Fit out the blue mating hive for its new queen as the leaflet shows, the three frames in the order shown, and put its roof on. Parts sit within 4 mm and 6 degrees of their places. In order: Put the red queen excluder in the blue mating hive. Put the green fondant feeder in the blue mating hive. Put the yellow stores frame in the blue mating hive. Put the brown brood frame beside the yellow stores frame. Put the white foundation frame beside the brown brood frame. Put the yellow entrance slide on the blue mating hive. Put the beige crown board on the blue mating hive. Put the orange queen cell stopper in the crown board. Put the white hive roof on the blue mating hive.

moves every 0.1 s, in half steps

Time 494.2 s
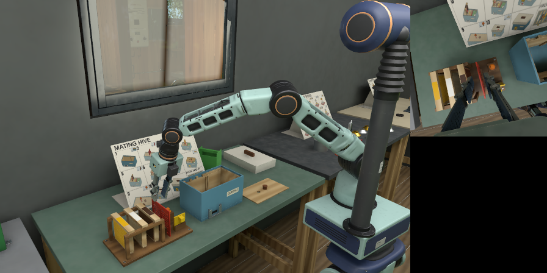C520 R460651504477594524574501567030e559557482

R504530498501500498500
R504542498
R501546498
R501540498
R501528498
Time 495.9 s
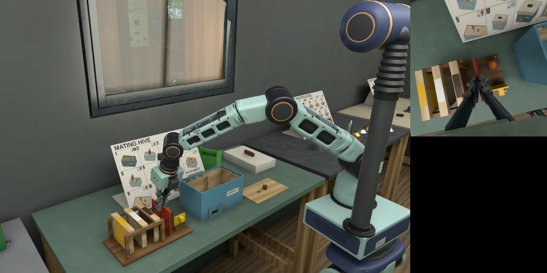C520 R461663503478594525574500567003e556562481

R500472500
R500444500
R505424504
R517412517498500499500
R531412535
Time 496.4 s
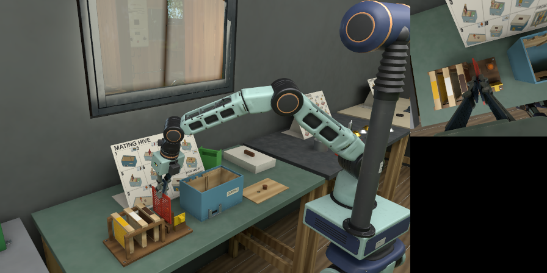C520 R463647505478594524574500567003e562554483

R546422551
R560432562498502496500
R566442568
R569454570497500497500
R573464574497498497500
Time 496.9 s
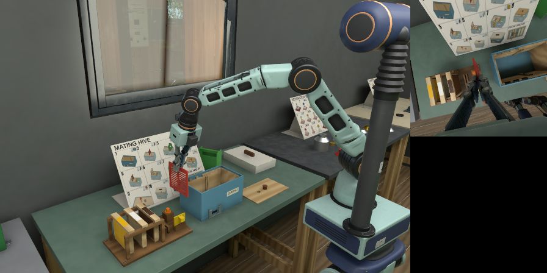C520 R478630522479595523574501567003e576540491

R575470578497500495500
R575480578
R575488578498500496500
R576496580
R575502578497500497500
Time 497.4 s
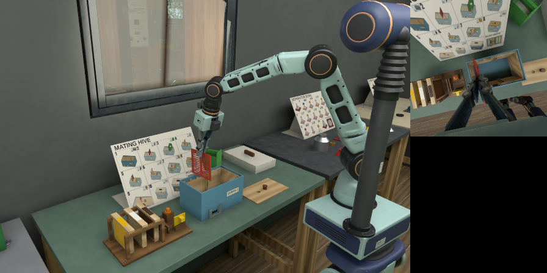C520 R499625543481596521574500567003e590531500

R567508572
R557514560
R537518540
R520518520
R506512508
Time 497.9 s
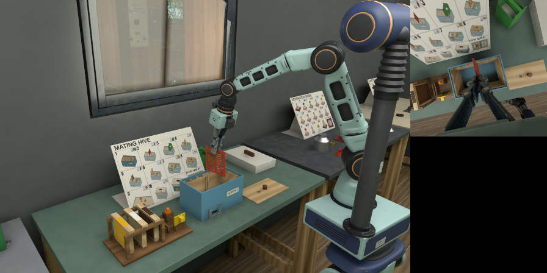C520 R511629557482596519574500568003e595529504

hold
hold
hold
hold
R500508500
R502516501
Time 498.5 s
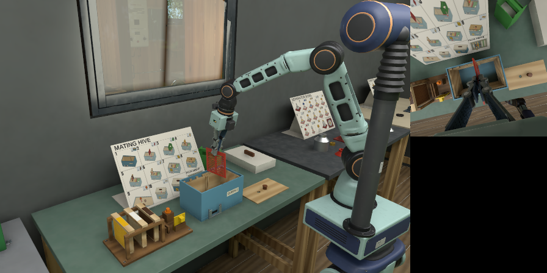C520 R512630557482596520574500567003e595529504

R500518503
R499516502
R500516500
R499516502
R497510503
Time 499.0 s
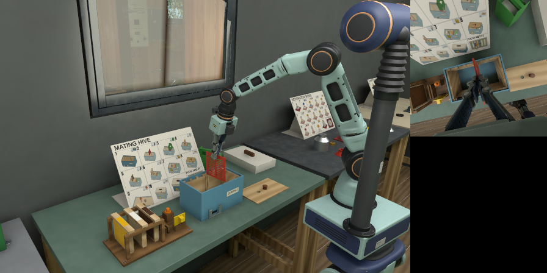C520 R511635558482596520574500567003e593530505

R496506505
R497508503
R500514500
R505520497505500504500
R508524494508500507500
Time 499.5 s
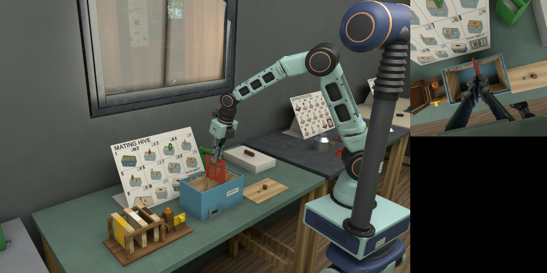C520 R512639558480596522574500567003e592531505

R507528492508500507500
R505534494505500504500
R503542497
R501546498
R500552500
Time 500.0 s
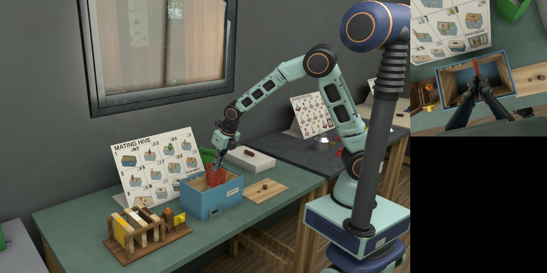C520 R512650557478594524574500567003e590532504

R500558500
R502556501
R502548501
R503534500
R501522498
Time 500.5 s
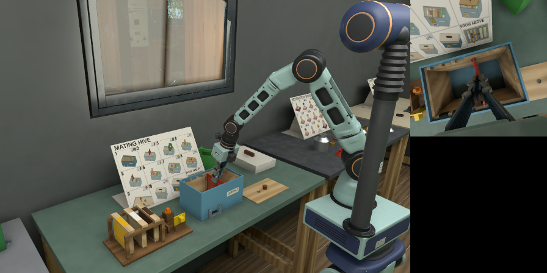C520 R513662557477594524574500567003e583536506

R500510500501500498500
hold
hold
R502502501500500500500
hold
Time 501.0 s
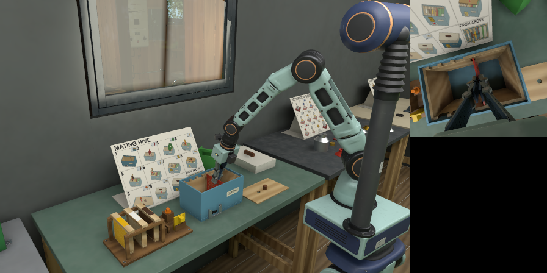C520 R512663557478594525574500567003e582536506

hold
R500502500500500500512
hold
hold
hold
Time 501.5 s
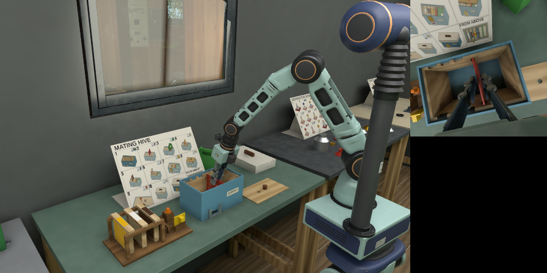C520 R513663557478594525574500567018e582537506

hold
hold
R504484495
R508466491500500500518
R512452489
R512446492
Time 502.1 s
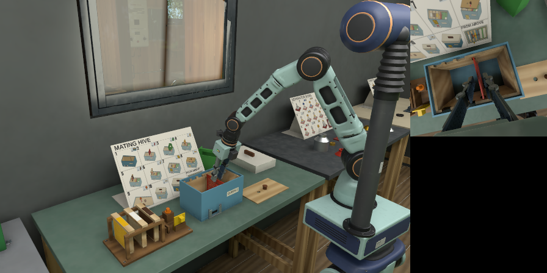C520 R514657555477594525574500567030e587533504

R508446509500496500500
R502450528500494500500
R498464533
R497478524500498500500
R498490511
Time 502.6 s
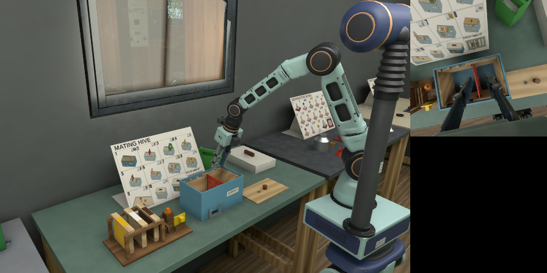C520 R515645561476594524572500569036e593530506

hold
hold
hold
B502498500
B506492500
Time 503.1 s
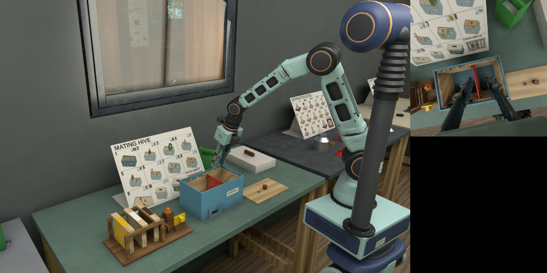C520 R515645562476594524572500570036e593530506

B512483500
B517476500
B519472501
B520471501
B518475500
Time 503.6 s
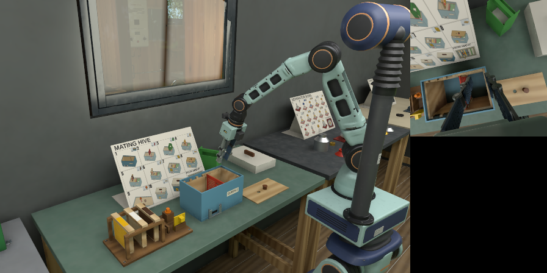C520 R521645577476594524572500570036e599530520

B513481500
B507490500
hold
hold
hold
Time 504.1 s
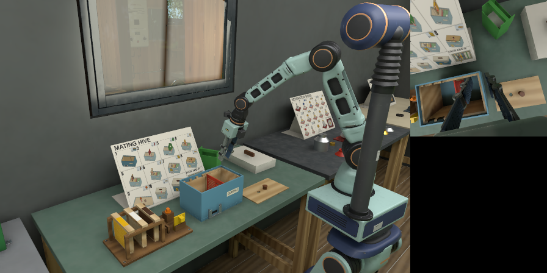C520 R523645581476594524572500570036e601530526

hold
hold
hold
R498500514500498500500
R492500533500496500500
R487502560500490500500
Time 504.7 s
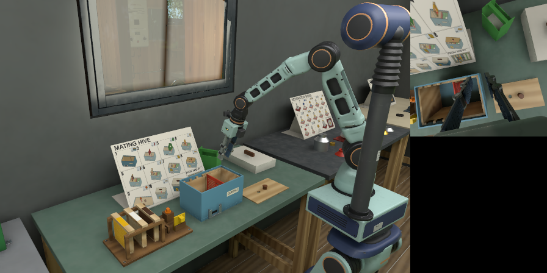C520 R522645585476594524571500571036e600531528

R482504582499486502500
R480506596500482503500
R477504599502478504500
R476506601502476504500
R474506602502474504500
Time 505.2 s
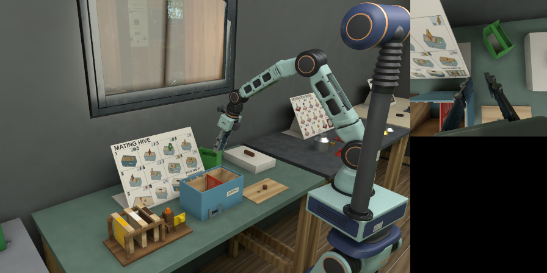C520 R516646610471594519557501582036e595539546

R474508600502476504500
R474510600505478504500
R473512598505482504500
R474514597502486504500
R477516584502490504500
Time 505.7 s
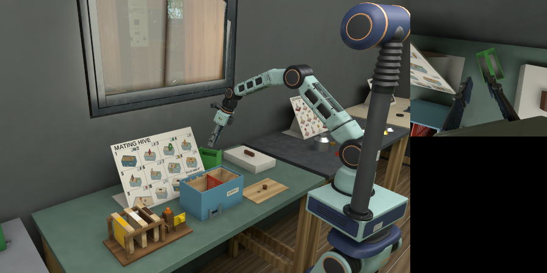C520 R509649637466593514540501592036e591556568

R482518569503492503500
R487516545503494503500
R492514525
R496508510
R497502503
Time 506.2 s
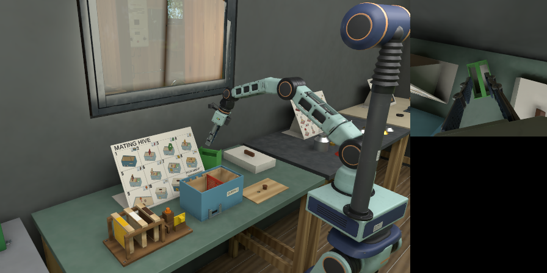C520 R506653648464592514536500593036e589568576

hold
hold
hold
R500514500
R502530501
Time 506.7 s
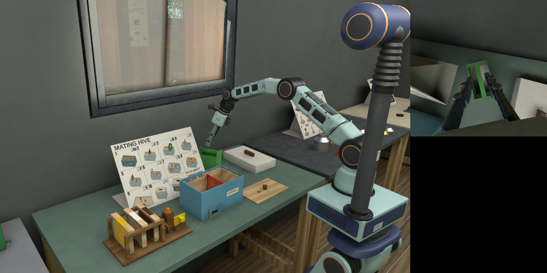C520 R506655648464592514536500593036e588568576

R502544501
R499548502
R499542502
R499530502500502500500
hold
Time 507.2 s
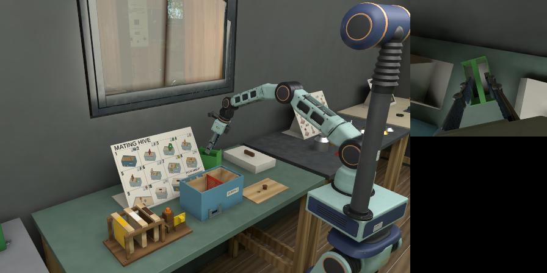C520 R506665649464592514537500593036e587572578

R500504497
R500500500
R500500500500500500471
hold
hold
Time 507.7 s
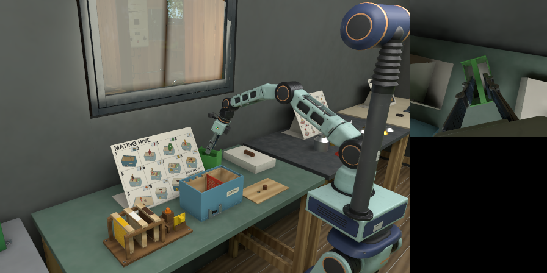C520 R505665649464592514537500593021e587572578

hold
hold
hold
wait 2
R500490500
R503478497
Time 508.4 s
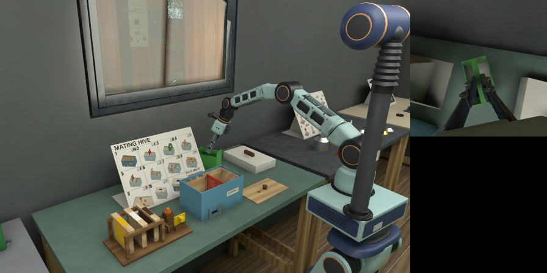C520 R506664649464592514537500593013e587572577

R507460482500502500500
R517448462500504500500
R527436441500506500500
R535432427500508500500
R534432421498512499500
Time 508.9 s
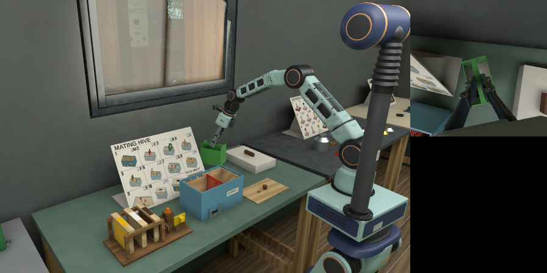C520 R512650635464592517542500591013e593554567

R534436418497514497500
R534438418498516499500
R534440415498516499500
R531440413498518499500
R527444412498520499500
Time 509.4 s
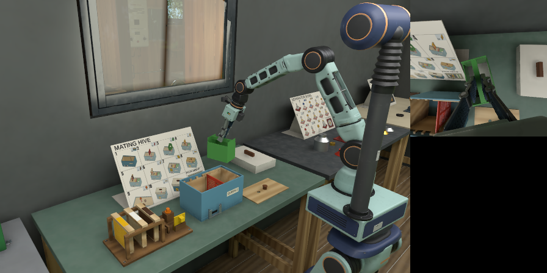C520 R521634612468592522556500583013e602535546

R518450407498520499500
R512456404498520499500
R503468399498518499500
R496480395500516500500
R494492394500514500500
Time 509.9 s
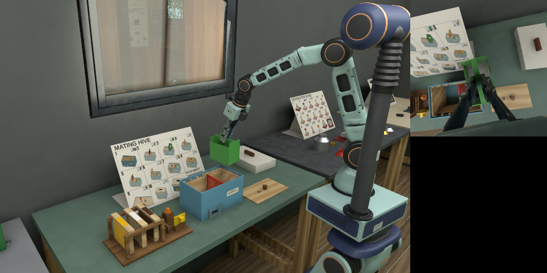C520 R523626585473592527570499572013e611527527

R494498394499512502500
R495506405499508502500
R496512425498506499500
R497518452
R498516475
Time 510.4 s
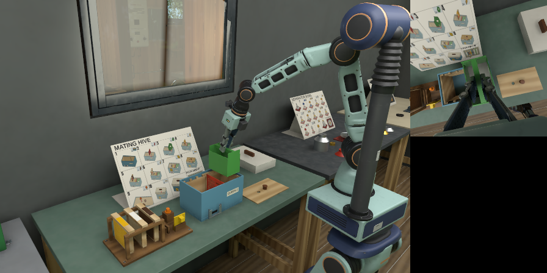C520 R522629565475592529574499567013e614525520

R501510490499500502500
hold
hold
hold
hold
R502508501
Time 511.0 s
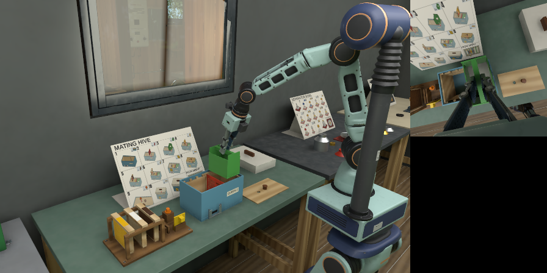C520 R522631564474592528574500567013e614525520

R502518504502500501500
R502522504
R501524498
R501532498
R500542500
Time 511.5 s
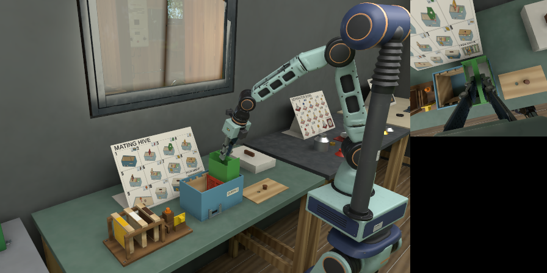C520 R522639565473592529574500567013e610526521

R500552500
R501558498
R501560498e459516496
R502558501
R501552498
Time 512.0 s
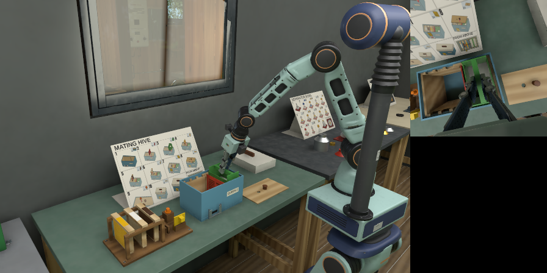C520 R521656565473592529574500567013e600530521

R503546500
R503532500
R501518498
R500506500
hold
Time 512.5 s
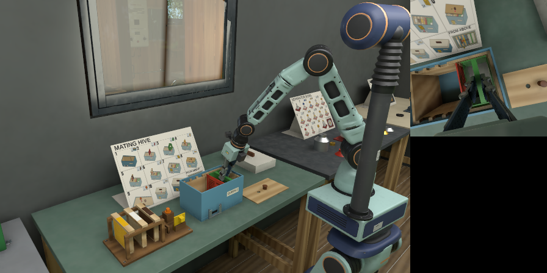C520 R522662565473592528574501567013e594533521

hold
hold
R500500500500500500513
hold
hold
hold
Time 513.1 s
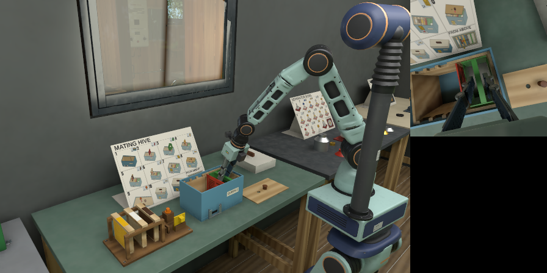C520 R521662565473592528574501567027e594533521

hold
hold
R505486494
R509470489500500500511
R512458486
R509456484
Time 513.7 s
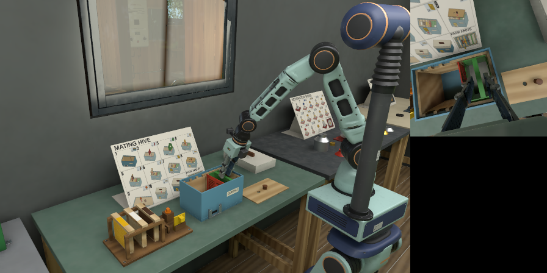C520 R523657563473592529574501567034e599530520

R488464477
R464472468
R437478456
R421480444500502497500
R414484441
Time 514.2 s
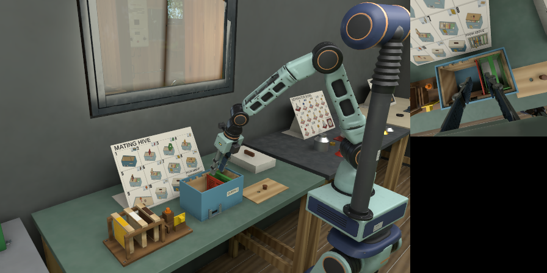C520 R512649553474592528574500567038e597531516

R409488440498500499500
R409490440
R411492441
R411496441498500499500
R409500440
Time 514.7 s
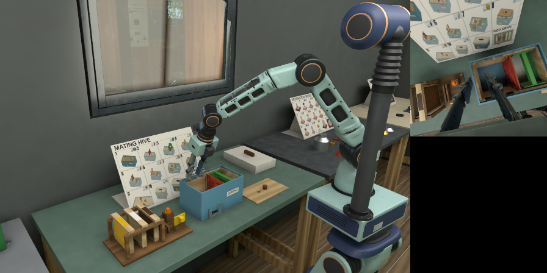C520 R488646536476593527575499567038e582541511

R408504441
R411504441499498502500
R418506445
R433506458
R453504469499500502500
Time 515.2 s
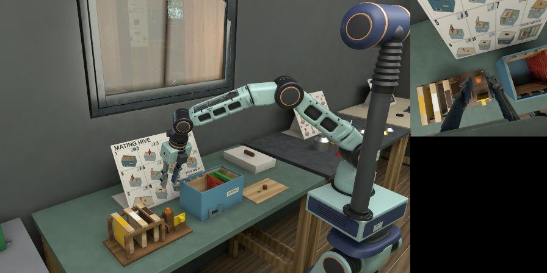C520 R465647521477594527574499567038e566559506

R472504481
R487502491
hold
hold
hold
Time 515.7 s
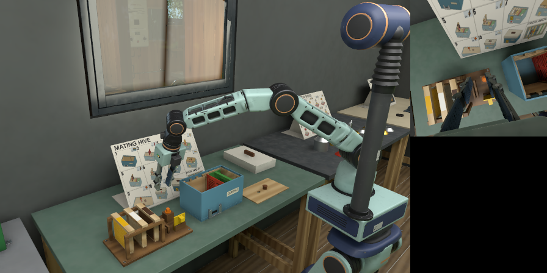C520 R462648518477594526574500567038e563563505

hold
B499503500
B497508500
B494514500
B492520500
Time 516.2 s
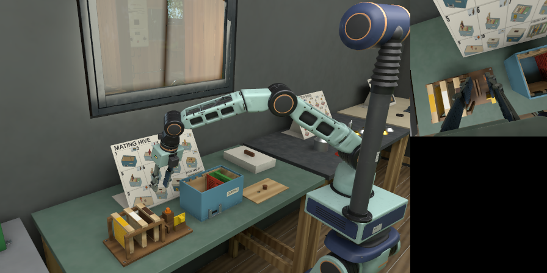C520 R459648515477594526574500567038e561563502

B491525500
B490528500
B488531500
B487534500
B486535500
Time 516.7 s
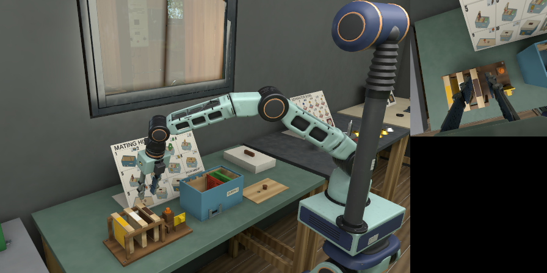C520 R449648500477594526574500567038e551563489

B486536500
B487535500
B487534500
B488530500
B490527500
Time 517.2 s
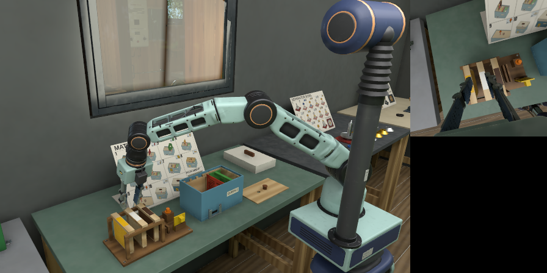C520 R437648484477594526574500567038e540563472

B491523500
B493518500
B495513500
B497508500
hold
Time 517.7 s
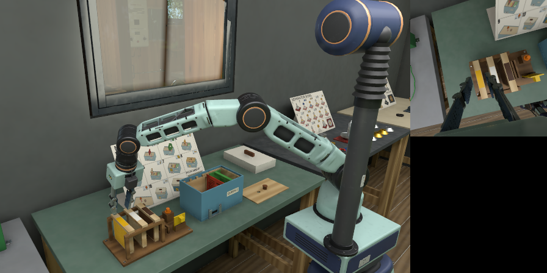C520 R432648478477594526574500567038e534563464

hold
hold
hold
hold
R500508497
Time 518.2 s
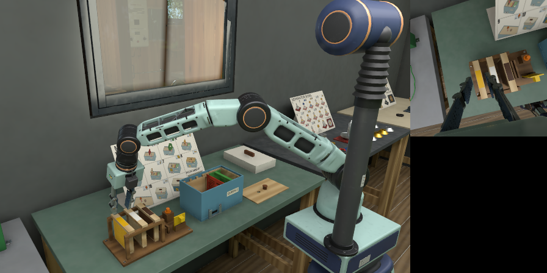C520 R432648478477594526574500567038e534563464

R497514495
R495518493500498500500
R497514495
R500508497
hold
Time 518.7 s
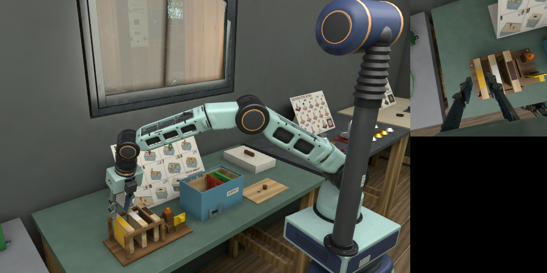C520 R432651476476594526574500567038e533564464

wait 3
R500510503
R500522506
R502534507
R500538506
R500530503
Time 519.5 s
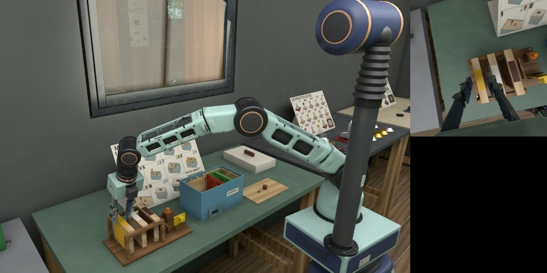C520 R432658478477594526574500567038e532566464

R500520500
R500510500
hold
hold
R500500500500500500473
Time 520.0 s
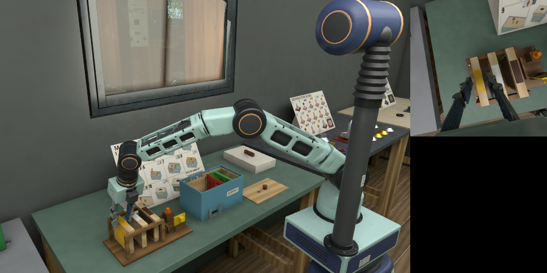C520 R432660478476594526574500567038e531567464

hold
hold
hold
hold
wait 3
R500488500
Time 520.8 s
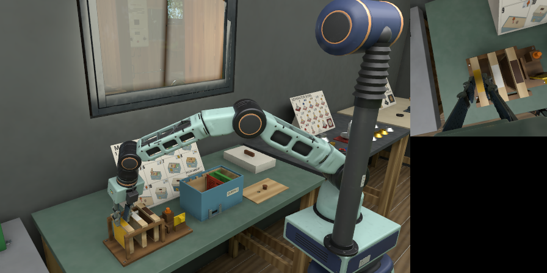C520 R432660478476594526574500567021e531567464

R500474500
R500450500
R500428500
R500410500
R502408501
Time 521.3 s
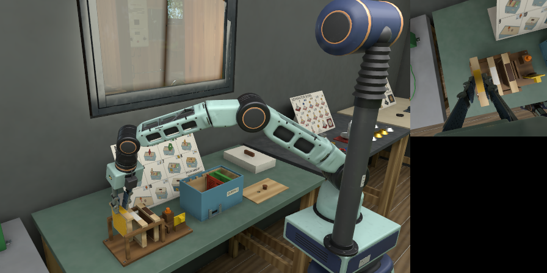C520 R432646478477594526574500567021e534562465

R506418508
R518436519
R538448539
R559454557
R571464567
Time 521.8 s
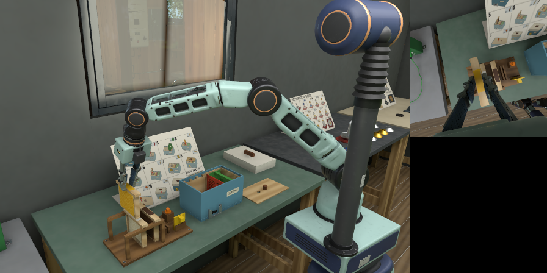C520 R440629486476594526574500568021e543550468

R576476571
R574486573
R574490573
R577494573
R577496573
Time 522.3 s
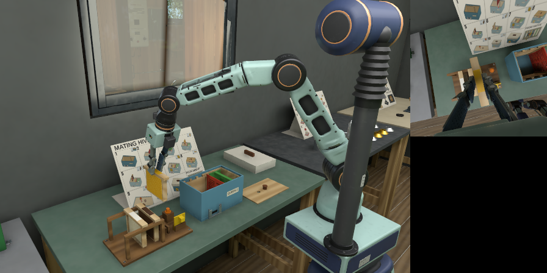C520 R460625506476593526574501568021e561535476

R576496574
R576498574498502499500
R576500574
R576500574
R577500573
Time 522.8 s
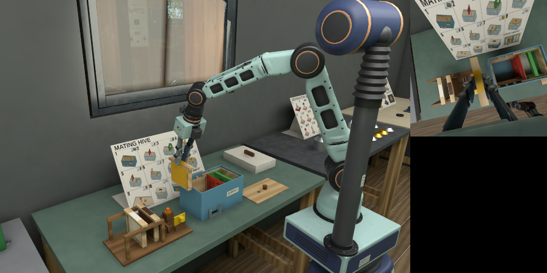C520 R481625526476594525574501567021e575528482

R577502573
R574506573
R573508572
R567510563
R555512553
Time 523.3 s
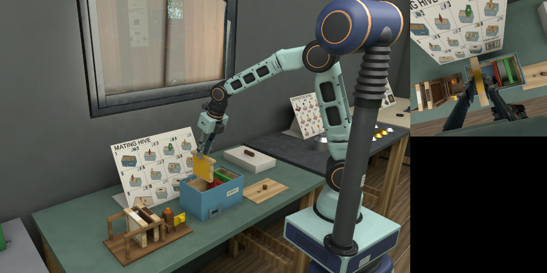C520 R500627546476594525574501567021e585525485

R538514536
R521512518
R508506507
hold
hold
